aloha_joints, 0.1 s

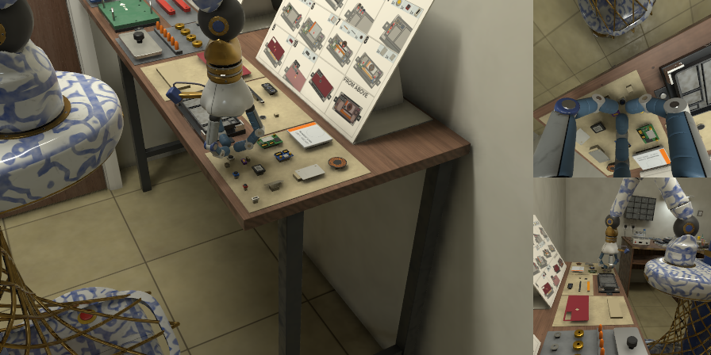R joints 16 30 -7 130 8 21 -63, 380 -136 822, 0 -1 -100, 85 53 -1, 12, tips 0 -14 133, 12 7 132, -12 7 132. Torso joints 526. Base. Camera 37 -980 1436, 35 72 -60, 89 -45 -2
[0.280, 0.516, -0.129, 2.262, 0.148, 0.367, -1.094, 0.09, 0.000, -0.014, 0.133, 0.012, 0.007, 0.132, -0.012, 0.007, 0.132, 0.526, 0.000, 0.000, 0.000]

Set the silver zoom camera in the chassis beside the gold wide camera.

[0.262, 0.522, -0.150, 2.261, 0.179, 0.367, -1.026, 0.09, 0.000, -0.015, 0.133, 0.012, 0.007, 0.133, -0.013, 0.007, 0.133, 0.526, 0.000, 0.000, 0.000]
